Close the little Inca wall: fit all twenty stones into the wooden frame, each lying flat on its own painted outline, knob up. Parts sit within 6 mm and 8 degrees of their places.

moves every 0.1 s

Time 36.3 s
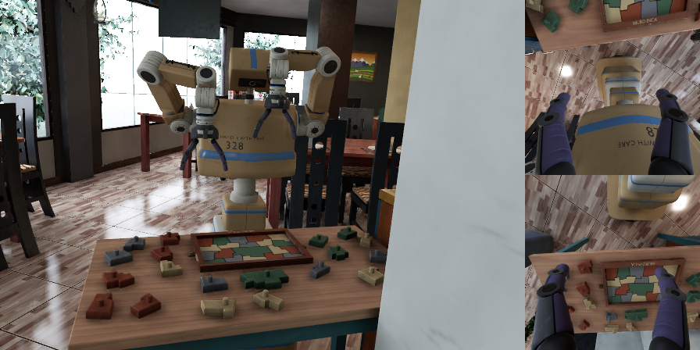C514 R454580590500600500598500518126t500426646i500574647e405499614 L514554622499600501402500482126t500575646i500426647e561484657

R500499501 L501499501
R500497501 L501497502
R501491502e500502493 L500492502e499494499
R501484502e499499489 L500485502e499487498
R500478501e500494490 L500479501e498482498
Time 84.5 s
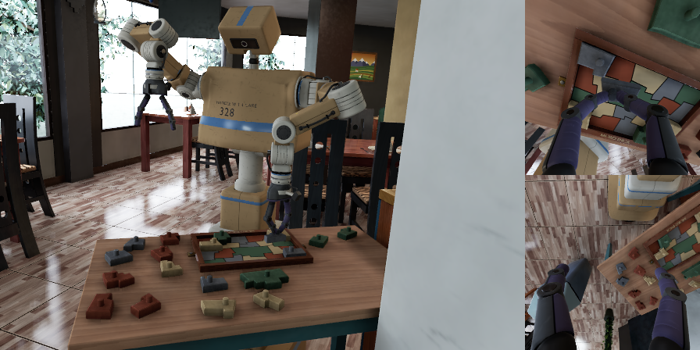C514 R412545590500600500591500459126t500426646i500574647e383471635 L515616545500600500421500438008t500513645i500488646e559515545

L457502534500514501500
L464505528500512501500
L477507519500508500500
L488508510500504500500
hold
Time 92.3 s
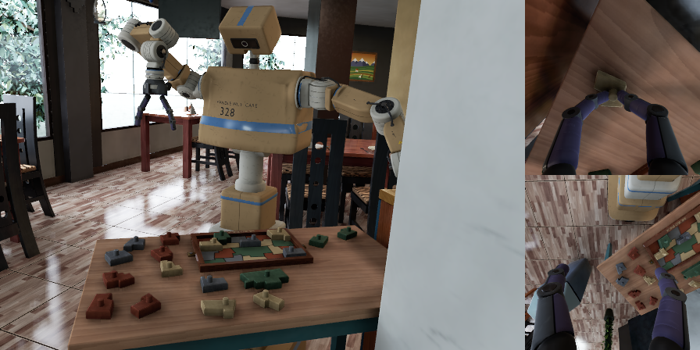C514 R412546590500600500591500459126t500426646i500574647e383472635 L607629515500600500438500421008t500514646i500489646e597526560

L499488502
L496478504500499500500
L491469506500496500500
L478471512500491500500
L463479518501487500500
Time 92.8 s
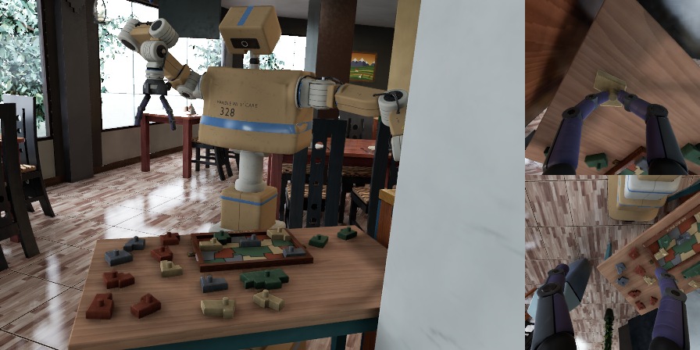C514 R412545590500600500591500459126t500426646i500574647e382472636 L602618517500600499444499417008t500514646i500489646e604519564

L452488523501483500500
L445494526500480500500
L442498527500479500500
L441499527501479501500
L441498528501479501500
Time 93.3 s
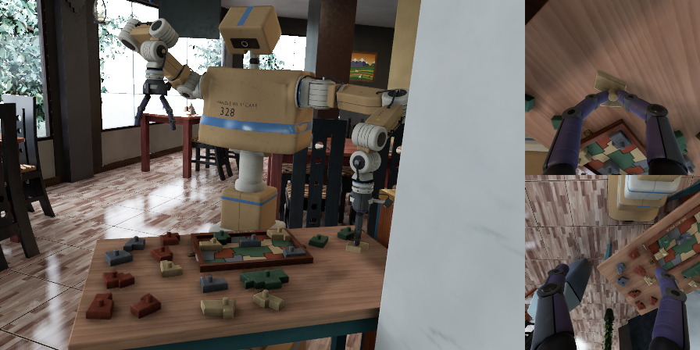C514 R412546590500600500591500459126t500426646i500574647e382472635 L573616531501600500477500403008t500514646i500489646e604518565

L443498527500479501500
L442499528500478501500e473504478
L441499528501478501500e464504474
L443498527501479501500e459506475
L442498527501478501500e453508476
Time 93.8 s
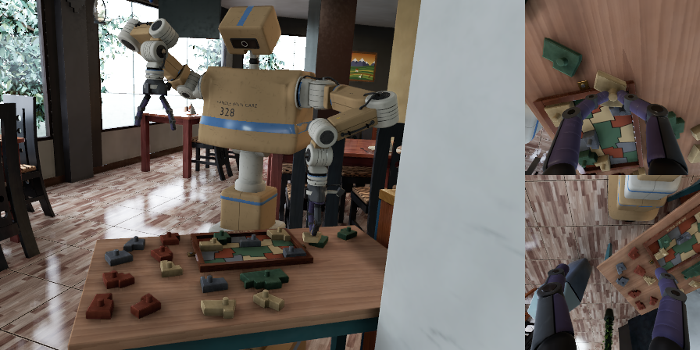C514 R412545590500600500591500459126t500426646i500574647e383471635 L542616546500600500516500401008t500514646i500489646e588521554

L441498527500478501500e445504477
L443499527500478501500e441502481
L450501524501480501500e443498487
L458504520501484500500e451499492
L473506513500490500500e466506498
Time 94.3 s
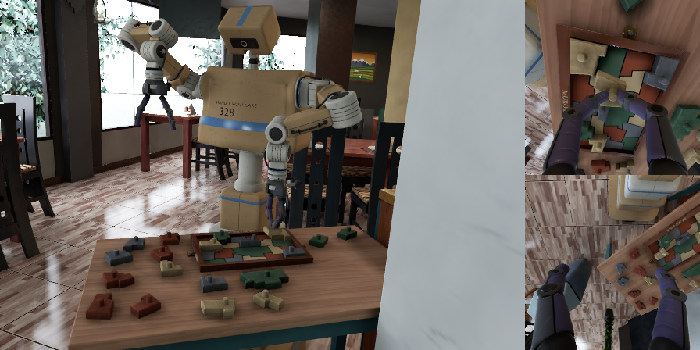C514 R411546590500600500591500459126t500426646i500574647e383472635 L516617559500600500549500413008t500514646i500489646e558522546

L487507508500495501500e486506500
L496504503500498501500e495505501
L500501501e499502500
hold
hold
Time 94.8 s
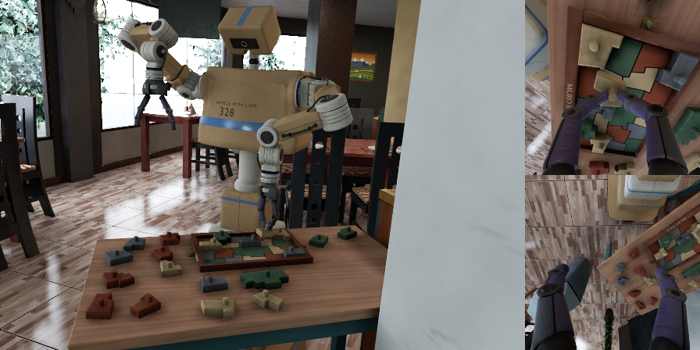C514 R412546590500600500591500459126t500426646i500574647e383472636 L510620562500600500555500417008t500514646i500489646e553524546

L500499501
L499500501500501500500
L499503502
L500506502
L500508501
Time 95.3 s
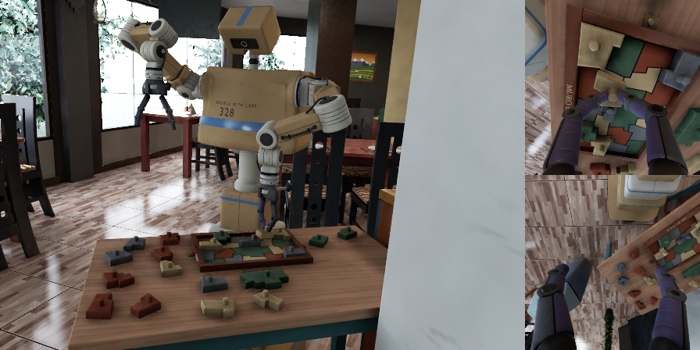C514 R411546590500600500591500459126t500426646i500574647e383472636 L510622562500600500554500416008t500514646i500489646e553526546

L500510501
L500510501
L501509500500501500500
L501505501
L500502501
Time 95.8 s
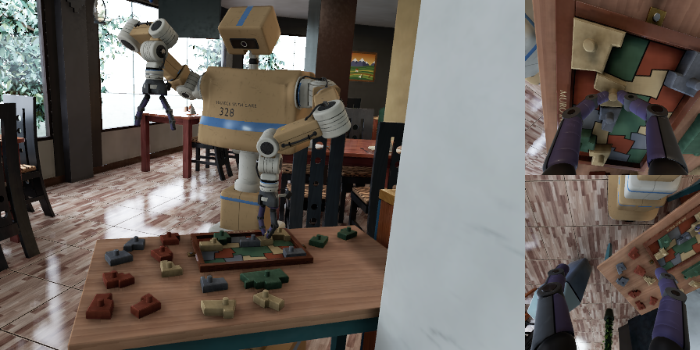C514 R411546590500600500591500459126t500426646i500574647e383472636 L510627562500600500554500416008t500514646i500489646e553529547

hold
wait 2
L501499501t500493497i500510496
L501498501t500501500i500501500
L501496501t500502500i500498500
L500491501t500504500i500496500
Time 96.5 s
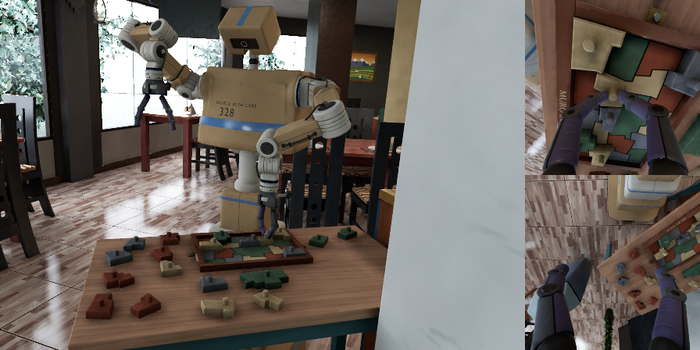C514 R411546590500600500591500459126t500426646i500574647e383472635 L510627562500600500554500416012t500516646i500487647e553529547

L500482501t500510500i500489500
L500473501t500517500i500482500
L500467501t500513500i500485500
L501465501t500506500e501469497
L501466501e500466498
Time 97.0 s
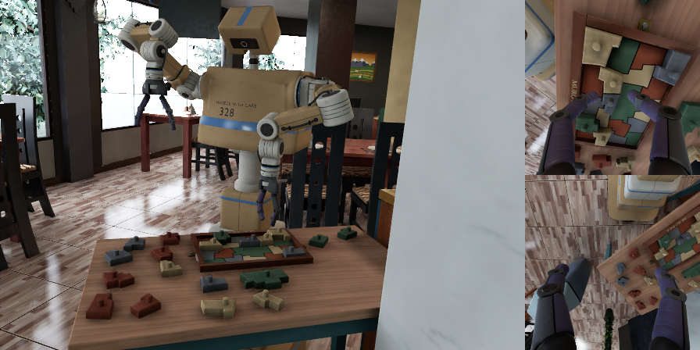C514 R411546590500600500591500459126t500426646i500574647e383471635 L510613562500600500554500416044t500531646i500471647e554519545

L500470501e499473499
L500479501e500482499
L501489501e500488500
L501495501
L500498501500500500500
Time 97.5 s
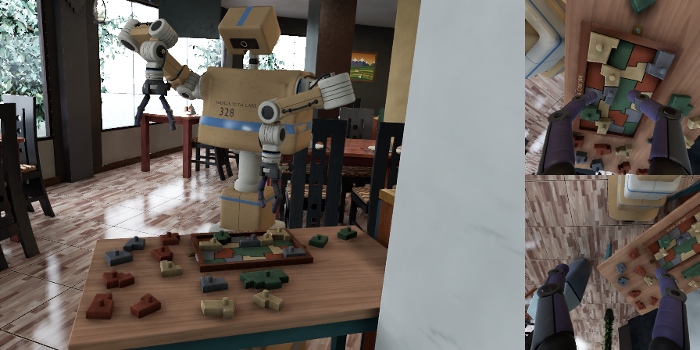C514 R411546591500600500591500459126t500426646i500574647e383472635 L510604562500600500554500416045t500531646i500469647e554509545

hold
hold
B501499500
B504495501
B510487503
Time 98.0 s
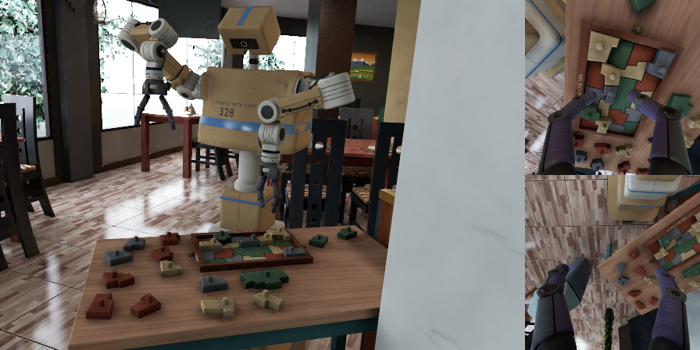C514 R411545590500600500591500459126t500426646i500574647e382472635 L510604562500600500554500416045t500531646i500469647e553509545

B517478505
B523470506
B529463508
B534456509
B537452510
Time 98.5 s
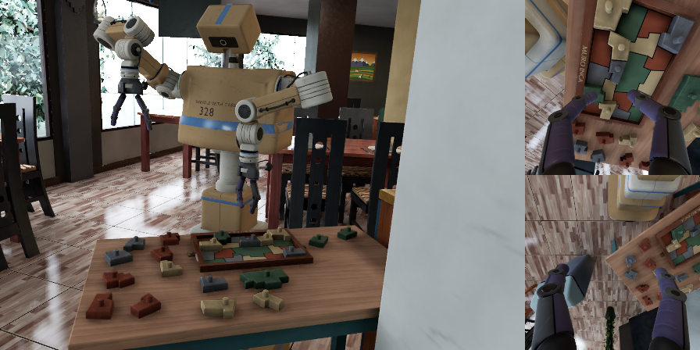C514 R391546582500600500592500462126t500426646i500574647e361472627 L490604557500600500556500417045t500531646i500469647e534509541

B540450511
B541449511
B538451510
B536453510
B534457510
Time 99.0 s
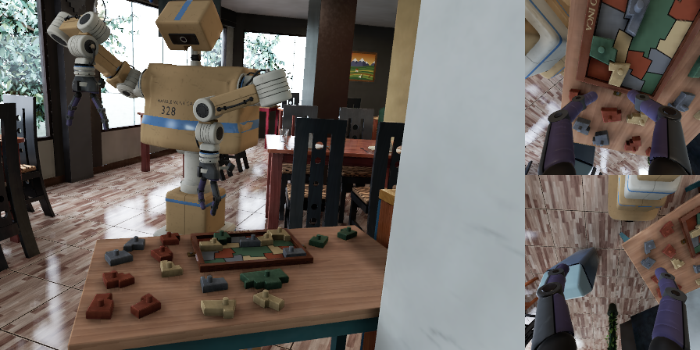C514 R360546570500600500594500466126t500426646i500574647e329472613 L461604548500600500559500419045t500531646i500469647e505509534

B529463508
B522472506
B516479505
B509489503
hold
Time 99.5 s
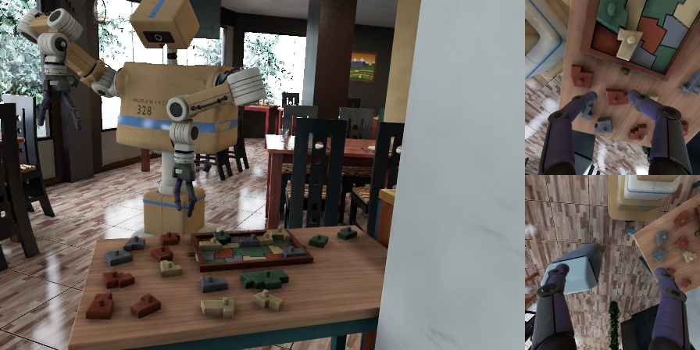C514 R344546562500600500595500468126t500426646i500574647e312471605 L445604543500600500561500421045t500531646i500469647e491509530

hold
hold
hold
hold
hold
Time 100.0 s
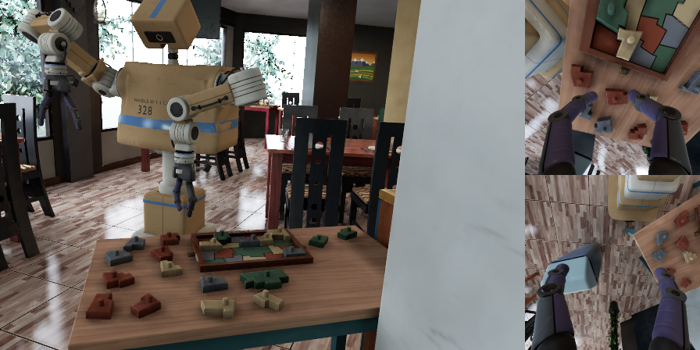C514 R345546562500600500595500468126t500426646i500574647e312472605 L446604543500600500561500421045t500531646i500469647e491509530

hold
hold
L498502499
L494506495
L486514488500502500500
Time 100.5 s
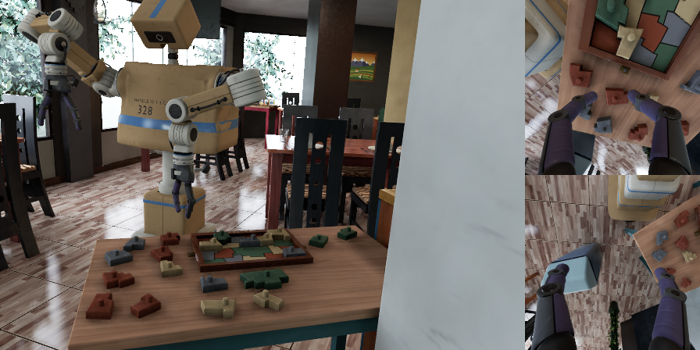C514 R345546562500600500595500468126t500426646i500574647e312472605 L444605542500600500561500421045t500531646i500469647e489510530

L478522482
L475526480499502500500
L477526480499503500500
L484521486
L491515493499501501500
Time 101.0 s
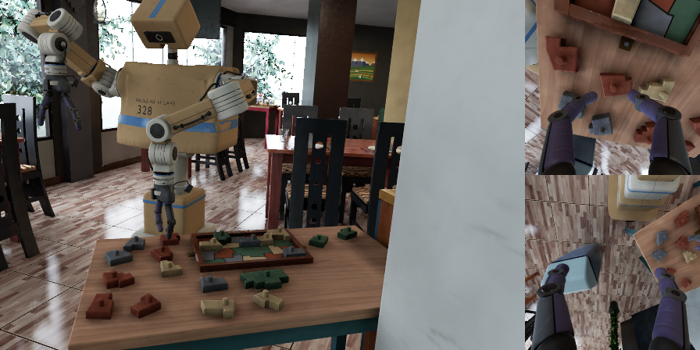C514 R345546562500600500595500468126t500426646i500574647e312472605 L433618532501600501558500418045t500531646i500469647e477519530

L497508498
hold
hold
hold
L501501501t500494500i500505500
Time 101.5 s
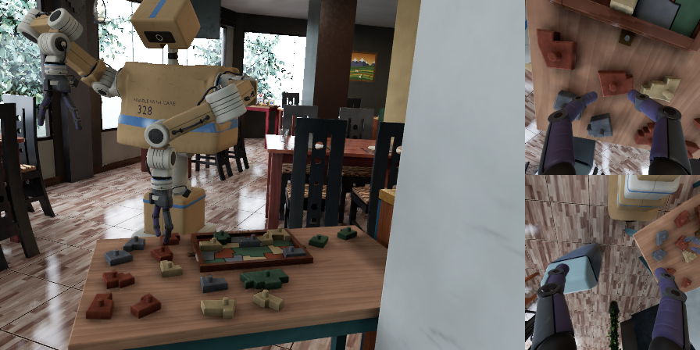C514 R345546562500600500595500468126t500426646i500574647e312472605 L432621531500600500557500418045t500531646i500469647e476521531

L501503500
L501506500t500494500i500505500
L500508500t500494500i500505500
L500510501t500494500i500505500
L501510501t500494500i500505500
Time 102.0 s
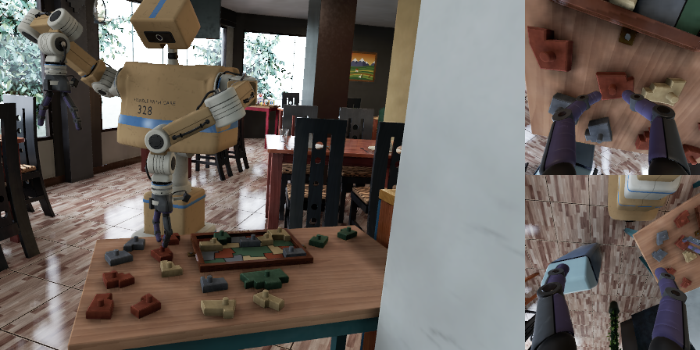C514 R345546562500600500595500468126t500426646i500574647e312472605 L432625531500600500557500418028t500521646i500476647e476524531

L501509501t500494500i500505500
L500507501t500495500i500505500
L500504501t500495500i500505500
L500501501t500495500i500505500
L501500501t500495500i500505500
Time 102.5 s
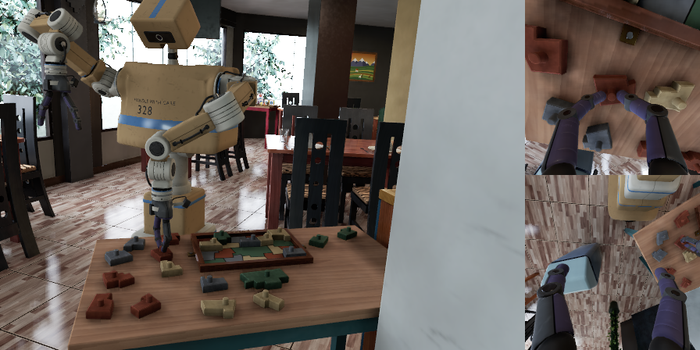C514 R345546562500600500595500468126t500426646i500574647e312472605 L432629531500600500557500418013t500513646i500483647e475527532

Lt500494500i500505500
Lt500497499i500504499
Lt500493496i500511495
Lt500489494i500518492
Lt500487494i500520491
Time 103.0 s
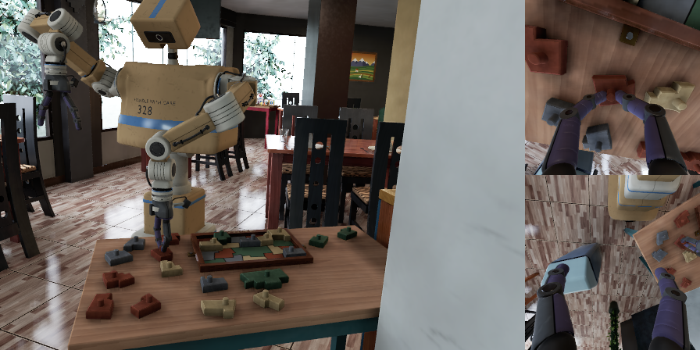C514 R345546562500600500595500468126t500426646i500574647e312472605 L432629531500600500557500418009t500511646i500485647e475527532

L500498501t500487494
L500496501
L500493501
L501488501
L504478504500501500500e504483497
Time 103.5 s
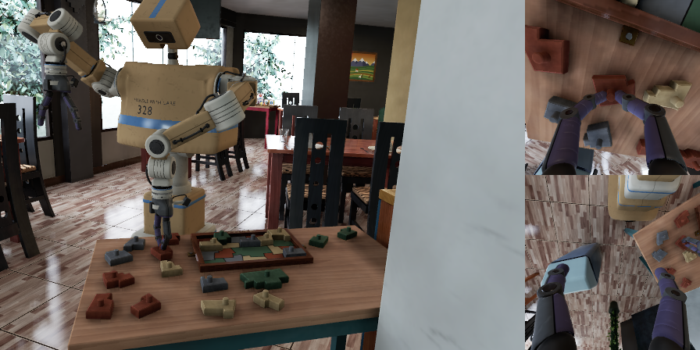C514 R345546562500600500595500468126t500426646i500574647e312472605 L432627531500600500557500418008t500510646i500486646e476525531

L508470509500504500500
L519472520500509500500
L530480532500513499500
L539489541500517499500
L542497545501519500500
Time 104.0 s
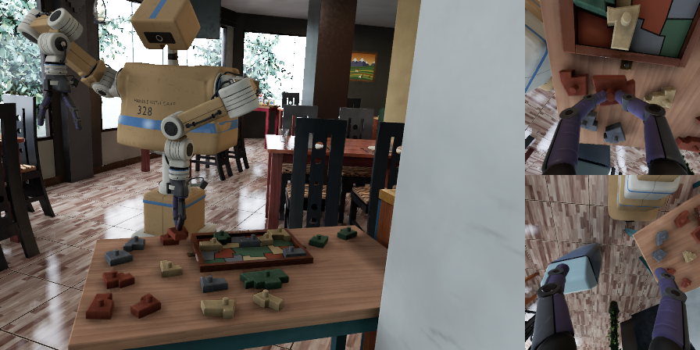C514 R345545562500600500595500468126t500426646i500574647e312472605 L444616543500600499541499409008t500510646i500486646e487517530

L540502543501518500500
L534505536500515499500
L522508523500510499500e509508502
L511509513501505499500
L504505505
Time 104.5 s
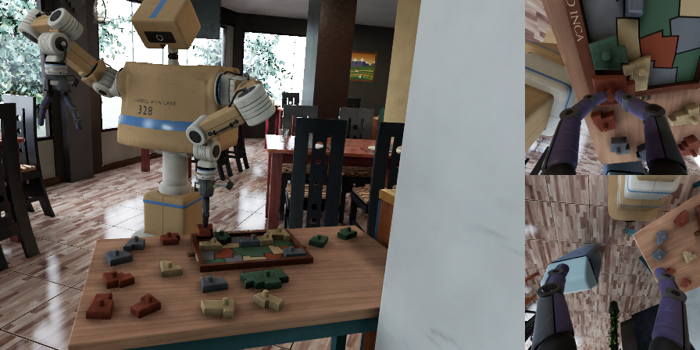C514 R345545562500600500595500468126t500426646i500574647e312472605 L460619559500600500518500402008t500510646i500486646e496521531

hold
hold
hold
hold
L499498502
hold
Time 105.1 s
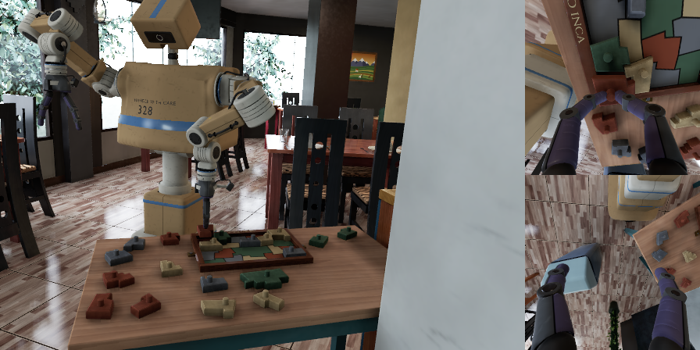C514 R345546562500600500595500468126t500426646i500574647e312472605 L460620559500600500518500402008t500510646i500486646e496522531

hold
hold
L500499500499501501500
L500500500498501502500
L501503500498500502500
L501505500498500501500
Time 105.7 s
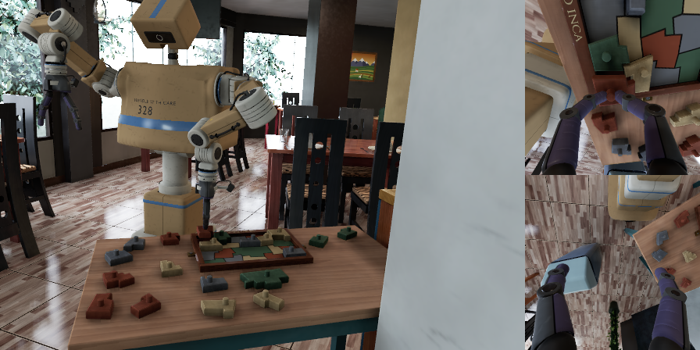C514 R345546562500600500595500468126t500426646i500574647e312472605 L460621559498600498517498402008t500510646i500486646e497523531

L500508500
L499511501
L499510501
L499507501
L499504501
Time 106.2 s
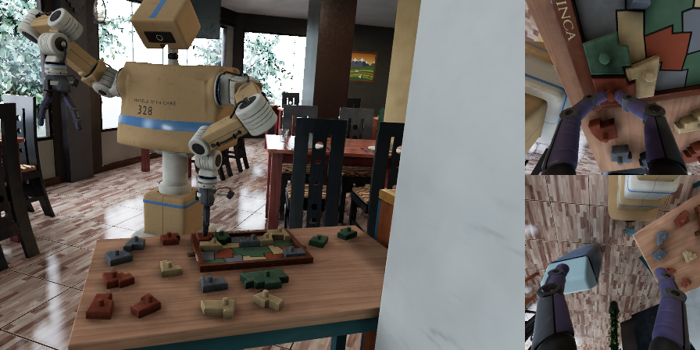C514 R345546562500600500595500468126t500426646i500574647e312472605 L460627558498600497517498402008t500510646i500486646e497528532

L500502502
hold
hold
Lt500494497i500510496
L500498501t500501500i500501500
L500494501t500502500i500498500
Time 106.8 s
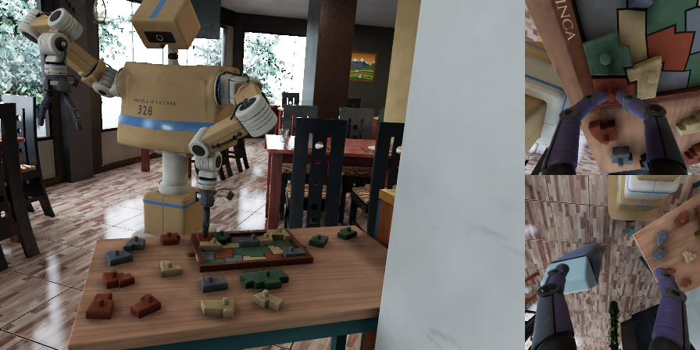C514 R345546562500600500595500468126t500426646i500574647e312472605 L460627559498600497517498402011t500512646i500485646e498528532

L500489500t500504500i500496500
L504482500500498500500t500512500i500489500
L511477498500495500500t500518500i500484500
L525484493500489500500i500488500
L541492489500483500500
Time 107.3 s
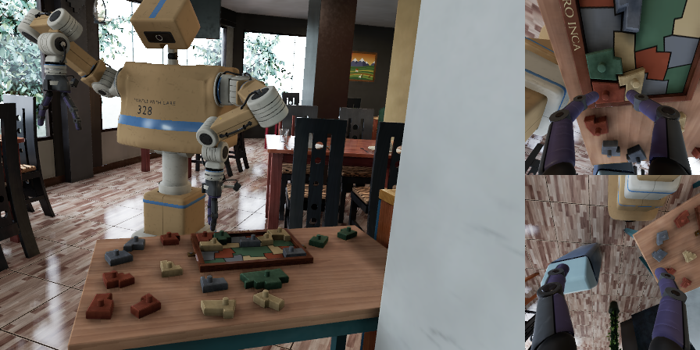C514 R345546562500600500595500468126t500426646i500574647e312472605 L468619556498600497529498404043t500530646i500471646e505522533

L554497487501478500500t500502500e573497535
L561499488501475500500e573498548
L564500492500475500500e564495556
L564499495500474500500e554495561
L564499499500474499500e545497563
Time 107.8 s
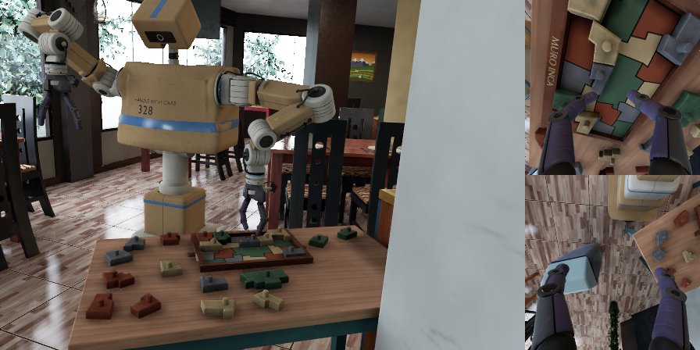C514 R345545562500600500595500468126t500426646i500574647e312472605 L502619550499600498570499428044t500531646i500470646e543519559

L563498503500474499500
L564498509501474499500
L563499514500474500500
L562499519500473499500
L560499524500474499500e505498549
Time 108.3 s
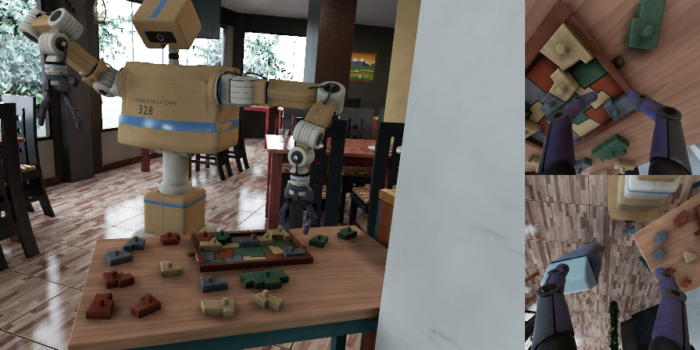C514 R345545562500600500595500468126t500426646i500574647e312472605 L537619555500600498596499471044t500531646i500470646e557517591

L558499528500474500500e502499545
L554499532501474500500e500498537
L552499536501474500500e498497534
L550499540500474499500e496496532
L548499543500474499500e495498528
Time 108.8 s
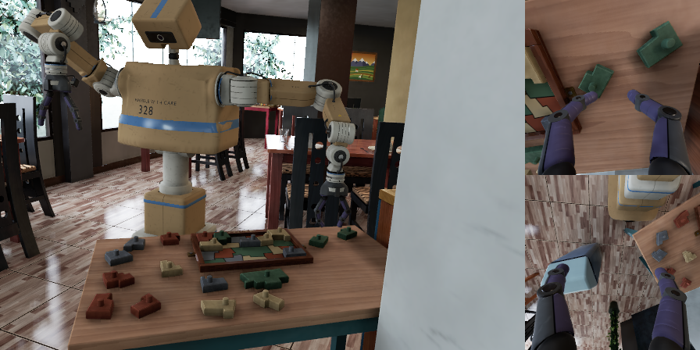C514 R345545562500600500595500468126t500426646i500574647e312472604 L567619574500600499598500520044t500531646i500470646e557515614

L545499545500475500500e494500522
L538499543501477500500e496501518
L530500537501481500500
L519503525500488500500
L509506513500494499500
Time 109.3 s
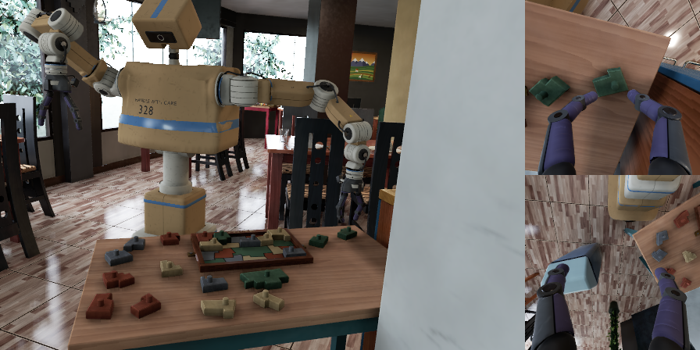C514 R345545562500600500595500468126t500426646i500574647e312472604 L584620592499600500586501552044t500531646i500470646e555516623

L503504505500497499500
hold
hold
L499498501
Lt500495500i500505500
L499500501
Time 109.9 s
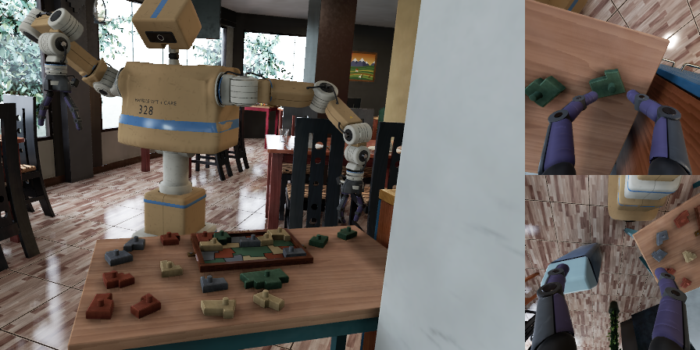C514 R345546562500600500595500468126t500426646i500574647e312472604 L585621592500600500585500553040t500528646i500472646e555517623

L499503500t500495500
L500506499t500495500i500504500
L500508499t500495500i500504500
L500509500t500495500i500504500
L500509500t500495500i500504500
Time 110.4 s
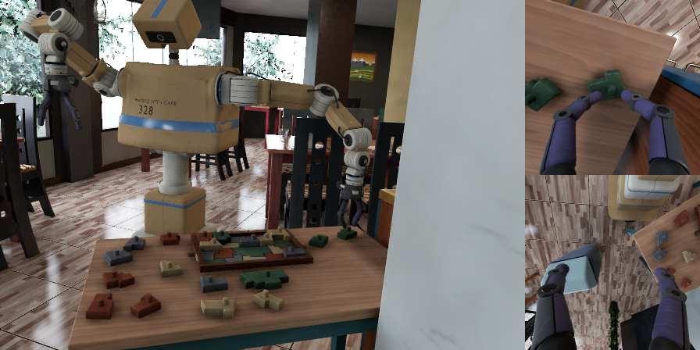C514 R345546562500600500595500468126t500426646i500574647e312472604 L585626592500600500585500553027t500521646i500478646e556520621

L499508501t500495500i500504500
L499506501t500495500i500504500
L499504501t500495500i500504500
Lt500495500i500504500
L499500501t500495500i500504500
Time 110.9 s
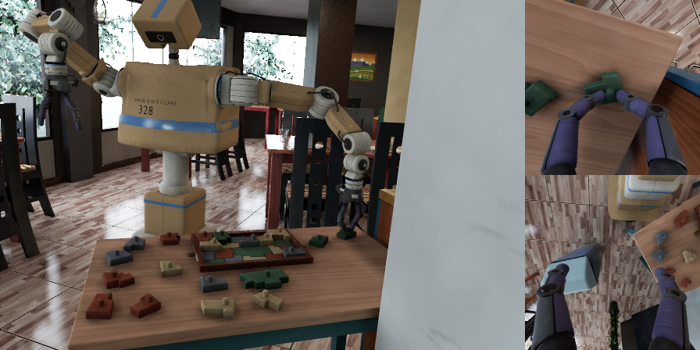C514 R345546562500600500595500468126t500426646i500574647e312472604 L585629592500600500585500553013t500513646i500483646e556522620

Lt500496500i500504500
Lt500495500i500499500
Lt500495500
Lt500497499i500506498
Lt500495497i500516495
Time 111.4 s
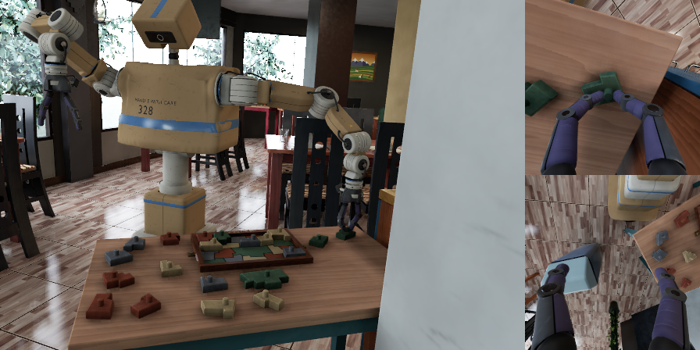C514 R345546562500600500595500468126t500426646i500574647e312472604 L585629592500600500585500553011t500509646i500481647e556522620

Lt500491495i500523491
L500498501t500489494
L500495501
L499490500
L496480499
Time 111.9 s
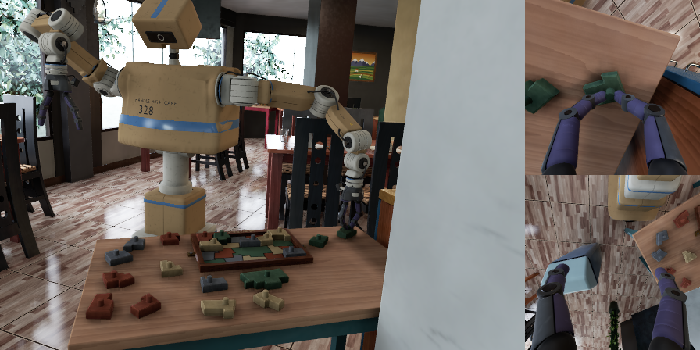C514 R345545562500600500595500468126t500426646i500574647e312472604 L585626591500600500585500553008t500509645i500485646e556521620

L492471497500501500500
L481472490500503500500
L469478481500504500500e498491505
L459487474500505500500
L453495469500506501500
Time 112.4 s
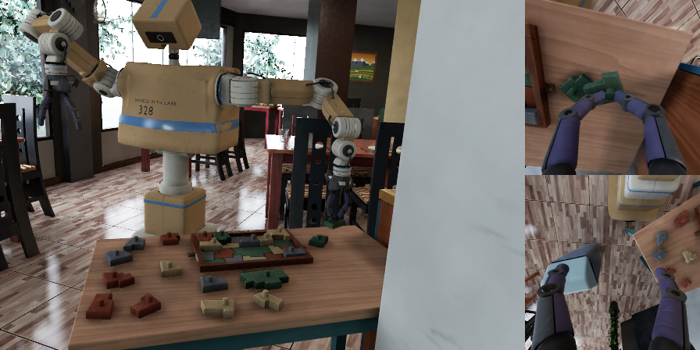C514 R345546562500600500595500468126t500426646i500574647e312472604 L569616582501600500588499547008t500509645i500485646e555514624

L450498467500506501500
L449498467499506501500
L450498468499506501500e505509471
L448498467500507500500e506510460
L450497467500507500500
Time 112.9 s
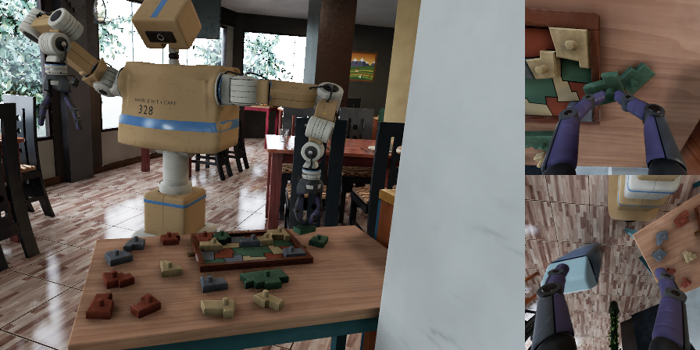C514 R345545562500600500595500468126t500426646i500574647e312472604 L541616564501600500593499536008t500509645i500485646e558517608

L449498467500506501500
L449498467500506501500
L450497468500506501500
L449497468499506501500
L448498468499506501500
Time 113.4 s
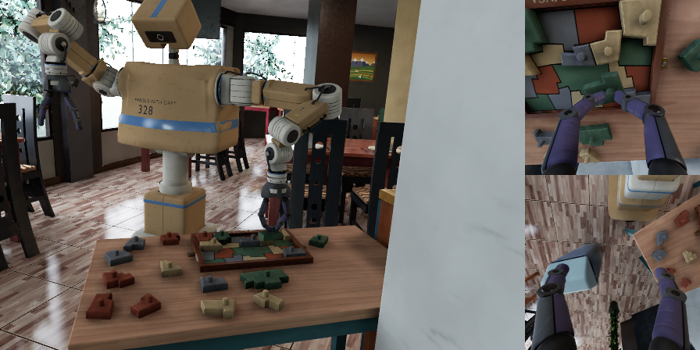C514 R345546562500600500595500468126t500426646i500574647e312472604 L512616546500600500597500525008t500509645i500485646e552518574

L450498468500506500500
L450497468500507500500
L449497467500507501500e456496449
L450498468499506501500
L456500472499505500500
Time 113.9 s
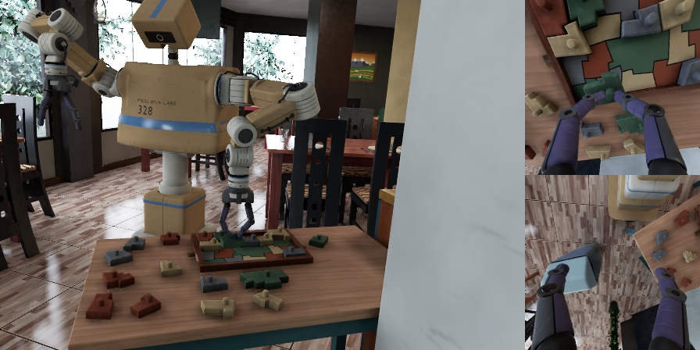C514 R345546562500600500595500468126t500426646i500574647e312472605 L485616528500600500599500513008t500509645i500485646e529517545

L463504478500505500500
L475507485
L488507494499501501500
R500499502 L496504499
hold
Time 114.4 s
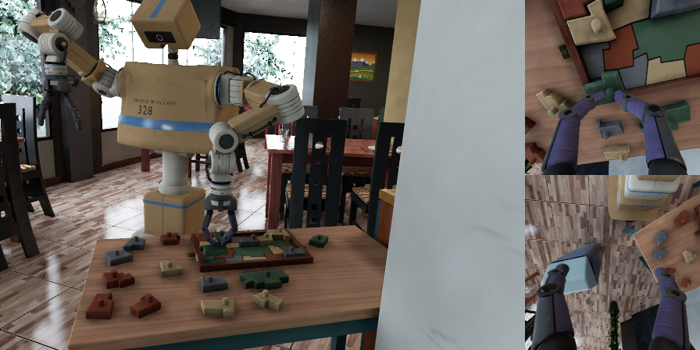C514 R345545562500600500595500468126t500426646i500574647e312472605 L475620523500600500600500509008t500509645i500485646e517520537

hold
hold
L501498500499501501500
L502500500499502502500
L502502501499501502500
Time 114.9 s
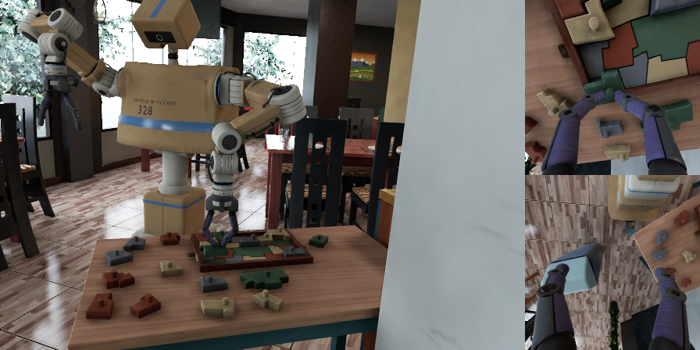C514 R345546562500600500595500468126t500426646i500574647e312472605 L476621522498600499600502508008t500509645i500485646e519520538

L502504501499501502500
L500508501
L500510500
L499509500
L499507500
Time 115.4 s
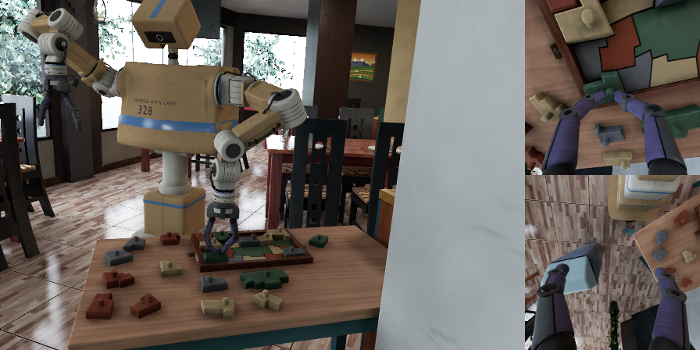C514 R345546562500600500595500468126t500426646i500574647e312472605 L476626522497600499600504507008t500509645i500485646e519523539

L498504500
L499501500
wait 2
Lt500491496i500515494
Lt500497499i500505498
L499493501t500501500i500499500
